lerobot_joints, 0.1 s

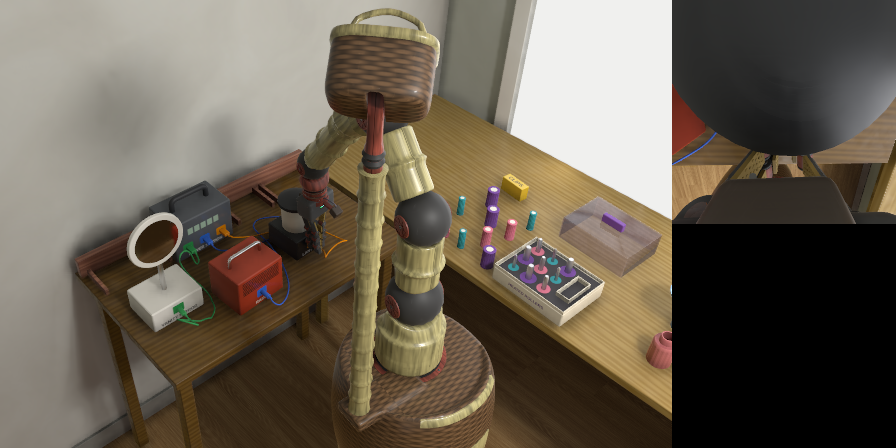R joints 4 1 33 110 -5 37 -11, 475 -47 835, 0 -5 -100, 18 -98 5, 12. Torso joints 98. Base. Camera -784 827 2221, 61 -45 -65, -58 -81 2
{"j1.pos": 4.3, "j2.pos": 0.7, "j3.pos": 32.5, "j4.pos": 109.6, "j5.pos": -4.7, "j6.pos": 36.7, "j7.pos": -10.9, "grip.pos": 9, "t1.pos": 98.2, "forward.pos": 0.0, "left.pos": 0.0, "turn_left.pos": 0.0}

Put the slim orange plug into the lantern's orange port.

{"j1.pos": 4.3, "j2.pos": 0.6, "j3.pos": 32.5, "j4.pos": 109.7, "j5.pos": -4.6, "j6.pos": 36.5, "j7.pos": -11.0, "grip.pos": 20, "t1.pos": 98.2, "forward.pos": 0.0, "left.pos": -0.1, "turn_left.pos": 0.0}
